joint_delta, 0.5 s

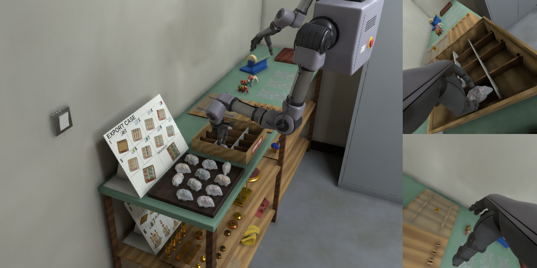R joints -47 140 122 8 -28 133, 507 -299 345, 0 0 -100, 100 0 0, 96, tips 15 -12 123, 26 105 124, 5 106 125, -16 106 122, -40 102 103. L joints 4 2 92 30 -85 -74, 420 215 56, 0 14 -99, -28 95 13, 17, tips 15 -25 124, 22 -69 126, 5 -45 63, -12 -43 55, -28 -40 51. Torso joints 670. Base. Camera -467 1587 1081, 51 -69 -51, -81 -59 0

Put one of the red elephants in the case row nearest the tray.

R500500500500500501500t500500500 L500500505500495503505t500505500i500498500m500501509r500501508l501502507
